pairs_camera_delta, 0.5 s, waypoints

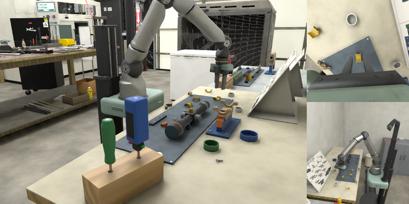R 349 -81 1284, 0 96 29, 61 23 -76, 31. Base. Camera 378, -2 -96 -30

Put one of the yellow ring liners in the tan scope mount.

position x=-9 y=+54 z=+8 rotation rx=+0.7 ry=+0.3 rz=-0.4
